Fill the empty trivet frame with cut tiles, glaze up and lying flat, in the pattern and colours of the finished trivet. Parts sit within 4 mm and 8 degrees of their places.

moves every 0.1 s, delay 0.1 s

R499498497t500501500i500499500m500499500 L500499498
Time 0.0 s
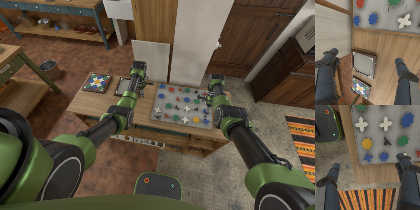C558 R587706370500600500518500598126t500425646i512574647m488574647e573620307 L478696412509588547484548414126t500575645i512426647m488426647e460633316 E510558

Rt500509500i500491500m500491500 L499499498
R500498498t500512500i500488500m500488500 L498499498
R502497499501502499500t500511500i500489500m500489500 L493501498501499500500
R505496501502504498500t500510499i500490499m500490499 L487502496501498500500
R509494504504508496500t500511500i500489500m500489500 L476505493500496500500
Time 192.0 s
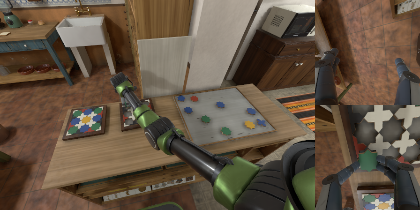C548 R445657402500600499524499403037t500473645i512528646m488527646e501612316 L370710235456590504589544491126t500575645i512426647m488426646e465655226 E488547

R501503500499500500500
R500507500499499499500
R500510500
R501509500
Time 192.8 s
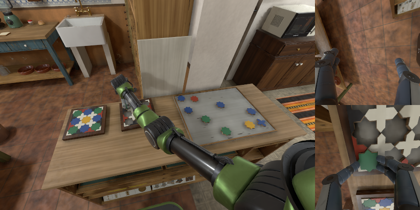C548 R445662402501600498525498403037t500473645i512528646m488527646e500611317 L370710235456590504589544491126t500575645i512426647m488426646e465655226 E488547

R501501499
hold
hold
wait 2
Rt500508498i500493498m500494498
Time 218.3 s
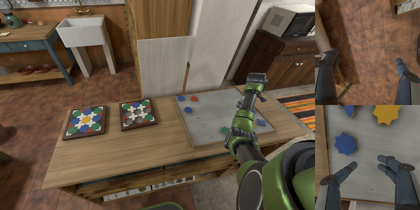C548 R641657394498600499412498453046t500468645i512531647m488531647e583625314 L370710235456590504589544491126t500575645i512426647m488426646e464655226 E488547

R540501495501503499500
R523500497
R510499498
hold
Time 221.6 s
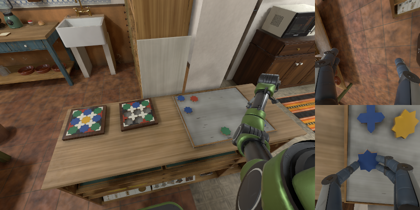C547 R653658392498600499411498454037t500472645i512527646m488526646e593621314 L372711236456590504589544491126t500575645i512426647m488426646e467656226 E488547

R424496497500488500500t500508498m500494499
R413498496500486500500t500509497i500492498
R407498496499485501500t500510497m500493498
R405498496499484501500i500491498
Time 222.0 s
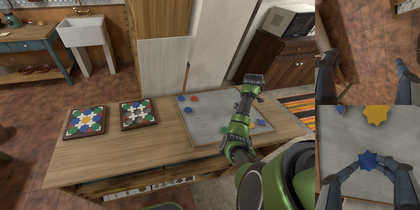C548 R626655392499600500418499443037t500472645i512527646m488526646e579631310 L370710235456590504589544491126t500575645i512426647m488426646e464655226 E488547

R404499496499483501500
R404499495500482501500t500510497m500492498
R404499496500482501500
R404499496500481501500
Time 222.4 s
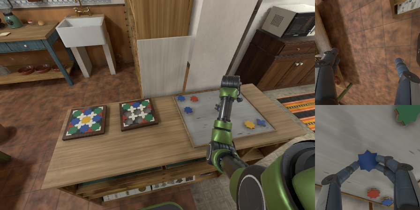C548 R595655391499600499431499428037t500472645i512527646m488526646e565639306 L370710235456590504589544491126t500575645i512426647m488426646e464655226 E488547

R404499496499480500500
R405499496500480500500
R405498496500480501500
R405499496500480501500
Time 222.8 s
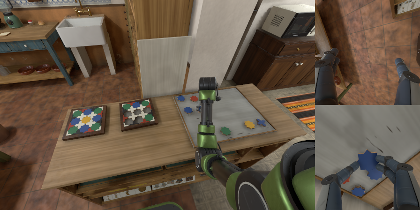C548 R563655390500600499449499414037t500472644i512527646m488526646e552643302 L370710235456590504589544491126t500575645i512426647m488426646e465655226 E488547

R405499496500479501500
R405499496500479501500
R405499496500479501500
R405498496500480501500
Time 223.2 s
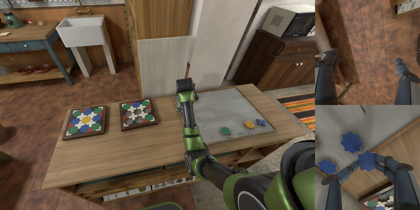C548 R531655389500600499470498405037t500472644i512527646m488526646e541644300 L370710235456590504589544491126t500575645i512426647m488426646e465655226 E488547

R406498496500480501500
R406498496500481501500
R406499496500481500500
R405499496500482500500
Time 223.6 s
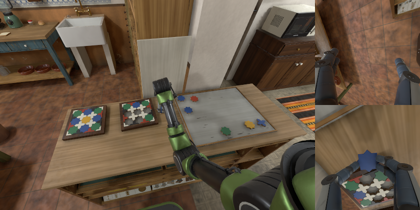C548 R500655388500600498493498400037t500472644i512527646m488526646e530641301 L370710235456590504589544491126t500575645i512426647m488426646e465655226 E488547

R406499496500483501500
R408500496500484501500
R413502496501485501500
R426503496501487501500
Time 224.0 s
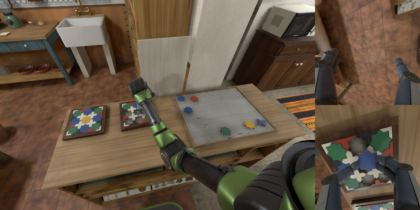C548 R469655387501600498512497401037t500472644i512527646m488526646e516634304 L370710235456590504589544491126t500575645i512426647m488426646e465655226 E488547

R441504497501490501500
R462503498500494501500
R478502499
hold
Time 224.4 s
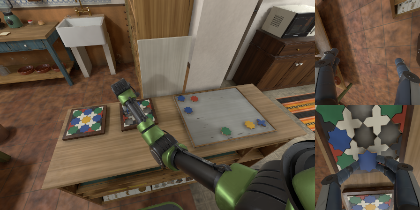C548 R450656386501600498523498403037t500472644i512527646m488526646e506627306 L370710235456590504589544491126t500575645i512426647m488426646e465655226 E488547

Rt500507499i500494499m500495499
hold
R501499499501499501500
hold
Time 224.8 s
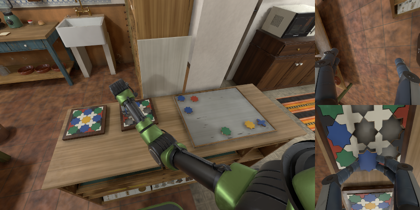C548 R448657386501600498524498403037t500473645i512527647m488526646e504626306 L370710235456590504589544491126t500575645i512426647m488426646e465655226 E488547

hold
R501499499500500500500t500506499m500496499
Rt500505499
R502502500i500495499
R502507500
R503511500
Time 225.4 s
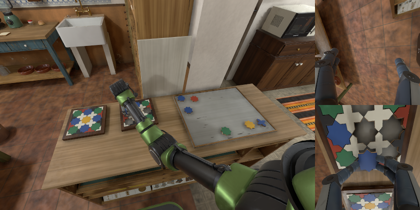C548 R448657386500600498524498403037t500472645i512527647m488526646e505627306 L370710235456590504589544491126t500575645i512426647m488426646e465655226 E488547

R502512499t500504499
R502509499m500497499
R501507499
R501505499
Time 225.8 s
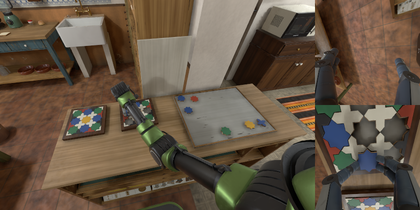C548 R449661386500600498524498403037t500472645i512527647m488526646e505628305 L370710235456590504589544491126t500575645i512426647m488426646e465655226 E488547

hold
R501502499
hold
hold
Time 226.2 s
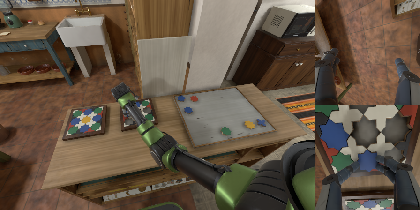C548 R449662386500600498524498403037t500472645i512527647m488526646e506628305 L370710235456590504589544491126t500575645i512426647m488426646e465655226 E488547

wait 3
R502499500
R503499499
hold
hold
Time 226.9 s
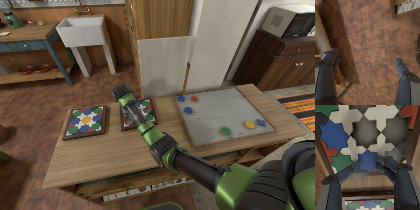C548 R449663386500600498524498403037t500472645i512527647m488526646e506628305 L370710235456590504589544491126t500575645i512426647m488426646e465655226 E488547

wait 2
Rt500505499
Rt500503499i500497499m500498499
Rt500499500i500500499m500501500
Rt500497501i500503500m500503501
Rt500496501m500504501
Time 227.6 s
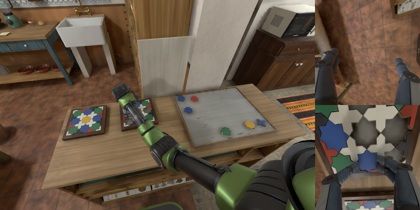C548 R449663386500600498524498403037t500472645i512527646m488526646e506628305 L370710235456590504589544491126t500575645i512426647m488426646e465655226 E488547

hold
Rt500497500
R501498500
R501496500t500497500i500502500m500501500
R504492499500501500500t500498500
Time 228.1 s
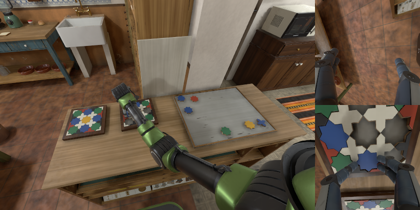C548 R449662386500600498524498403044t500468646i512530647m488530647e506628305 L370710235456590504589544491126t500575645i512426647m488426646e465655226 E488547

R508490498500502500500t500499500
R520488497500505500500t500501500
R534488495500508500500
R554489494500512500500
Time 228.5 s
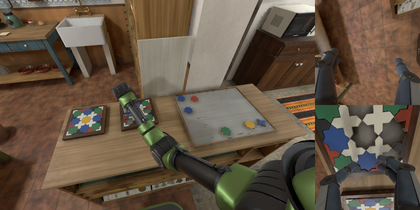C548 R452660386500600498522498402047t500467646i512531647m488531647e507629305 L370710235456590504589544491126t500575645i512426647m488426646e465655226 E488547

R572492492500516500500
R585495490499520500500
R592497489499523500500
R596498488499525499500
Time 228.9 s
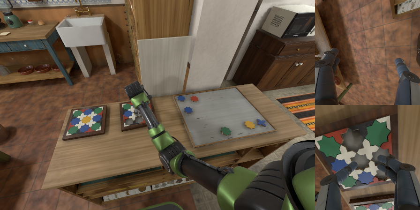C548 R472657384499600499506499400046t500468646i512531647m488531647e517637301 L370710235456590504589544491126t500575645i512426647m488426646e465655226 E488547

R597499488499526499500
R597500488499527499500
R597500488500528499500
R597500488500529499500
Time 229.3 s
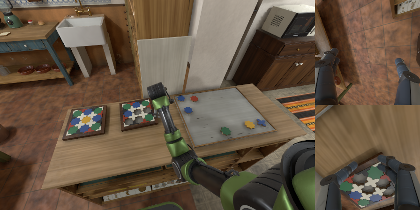C548 R503657380499600498477498403046t500468646i512531647m488531647e530645296 L370710235456590504589544491126t500575645i512426647m488426646e465655226 E488547

R597499488500530499500
R597499488499530499500
R597499488499531499500
R597500488499531499500
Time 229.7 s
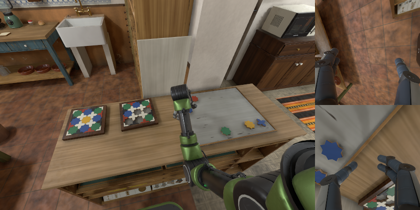C548 R535657377498600499446498416046t500468646i512531647m488531647e541648292 L370710235456590504589544491126t500575645i512426647m488426646e465655226 E488547

R597500488500532499500
R597500488500532499500
R597499488500532499500
R597499488499531499500
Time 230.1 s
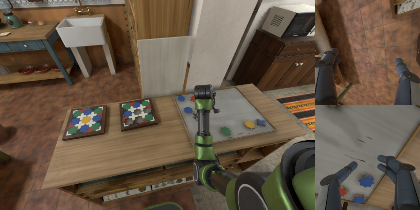C548 R567657373498600499420498440046t500468646i512531647m488531647e551649292 L370710236456590504589544491126t500575645i512426647m488426646e465655226 E488547

R597499488499530499500
R597499488500530499500
R596500488500529499500
R594500488500528498500
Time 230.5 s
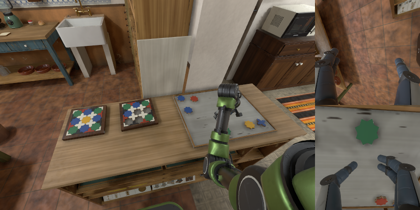C548 R598657369497600499404497471046t500468646i512531647m488531647e562646295 L370710236456590504589544491126t500575645i512426647m488426646e464655226 E488547

R590501489500526499500
R578502490500522499500
R563502491500518499500
R543502494500512499500
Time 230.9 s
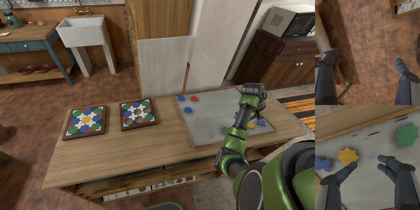C548 R628657366497600500400497501046t500468646i512531647m488531647e575641299 L370710236456590504589544491126t500575645i512426647m488426646e464655226 E488547

R525501496500507499500
R512500498
R504499498
hold
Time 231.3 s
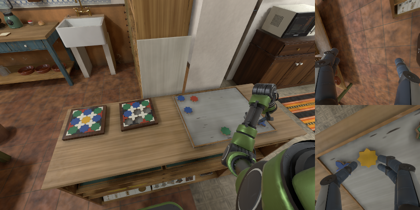C548 R639658364497600500401497512046t500468646i512531647m488531647e580637301 L370710236456590504589544491126t500575645i512426647m488426646e464655226 E488547

hold
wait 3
R498499499
hold
hold
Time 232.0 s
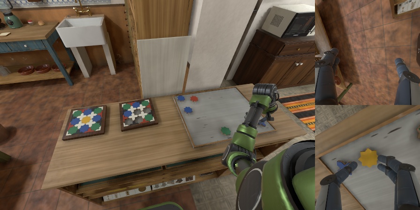C548 R640658364498600500401498512046t500468646i512531647m488531647e581637301 L370710236456590504589544491126t500575645i512426647m488426646e464655226 E488547

hold
R498506501501500499500
R498513501
R498516501
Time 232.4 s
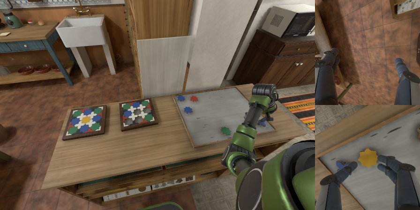C548 R639659365498600500401498512046t500468646i512531647m488531647e580638301 L370710236456590504589544491126t500575645i512426647m488426646e464655226 E488547

R499513500
hold
R500503499t500504500i500496500m500495500
Rt500505500i500495500
